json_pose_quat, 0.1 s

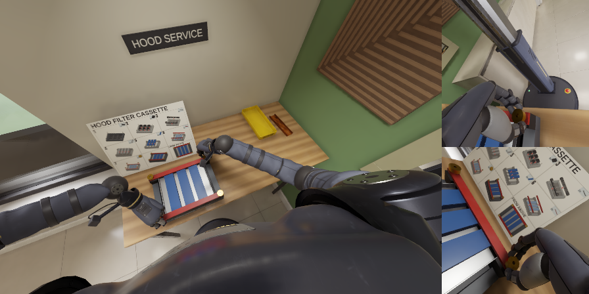R 475 -56 89, -1 0 -100, 84 54 0, 19, tips 16 29 125, 24 63 126, 6 65 125, -10 43 56, -22 42 51. L 260 204 88, 1 0 -100, 79 61 0, 20, tips 16 -29 125, 24 -63 126, 6 -64 125, -10 -43 56, -22 -42 51. Base. Head -18 58. Camera 115 -20 746, 50 -16 -85, -31 -95 0
{"right": {"position": [0.475, -0.056, 0.089], "rotation": [0.004, -0.481, -0.877, 0.000], "gripper": 0.019, "thumb": [0.016, 0.029, 0.125], "index": [0.024, 0.063, 0.126], "middle": [0.006, 0.065, 0.125], "ring": [-0.010, 0.043, 0.056], "little": [-0.022, 0.042, 0.051]}, "left": {"position": [0.260, 0.204, 0.088], "rotation": [0.003, 0.443, 0.897, 0.001], "gripper": 0.020, "thumb": [0.016, -0.029, 0.125], "index": [0.024, -0.063, 0.126], "middle": [0.006, -0.064, 0.125], "ring": [-0.010, -0.043, 0.056], "little": [-0.022, -0.042, 0.051]}, "base": [0.000, 0.000, 0.000], "head": [-0.315, 1.013]}

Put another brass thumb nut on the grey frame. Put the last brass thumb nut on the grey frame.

{"right": {"position": [0.476, -0.057, 0.087], "rotation": [0.000, -0.662, -0.749, -0.002], "gripper": 0.004, "thumb": [0.017, 0.039, 0.122], "index": [0.023, 0.055, 0.123], "middle": [0.006, 0.060, 0.124], "ring": [-0.010, 0.042, 0.056], "little": [-0.021, 0.042, 0.051]}, "left": {"position": [0.260, 0.203, 0.087], "rotation": [0.003, 0.640, 0.769, 0.000], "gripper": 0.005, "thumb": [0.015, -0.041, 0.122], "index": [0.023, -0.056, 0.124], "middle": [0.006, -0.059, 0.123], "ring": [-0.010, -0.043, 0.055], "little": [-0.021, -0.041, 0.052]}, "head": [-0.318, 1.011]}
